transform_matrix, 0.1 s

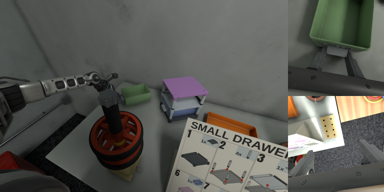R 300 -501 319, 0 0 -100, 0 -100 0, 110. L 534 368 26, 41 -40 -82, -70 -72 0, 45. Base. Head 24 40. Camera 118 35 487, 70 31 -64, 41 -91 0
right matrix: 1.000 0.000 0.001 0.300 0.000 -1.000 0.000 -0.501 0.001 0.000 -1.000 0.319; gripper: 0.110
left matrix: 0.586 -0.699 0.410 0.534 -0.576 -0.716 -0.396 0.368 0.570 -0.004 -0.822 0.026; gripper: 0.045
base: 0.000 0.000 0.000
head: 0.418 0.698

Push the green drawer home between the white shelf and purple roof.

left matrix: 0.585 -0.698 0.412 0.534 -0.574 -0.716 -0.398 0.368 0.573 -0.004 -0.820 0.040; gripper: 0.035
